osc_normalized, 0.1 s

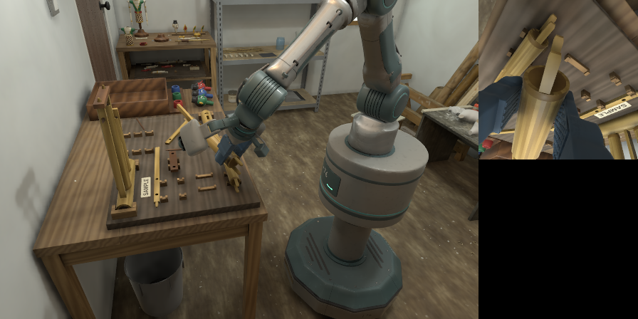R 591 188 895, 30 -42 -86, 88 47 8, 36. Base. Camera 669 871 1356, -15 -81 -56, -99 17 2

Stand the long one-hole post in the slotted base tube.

[0.054, 0.030, -0.042, 0.013, 0.008, -0.096, 0.41, 0.000, 0.000, 0.000]
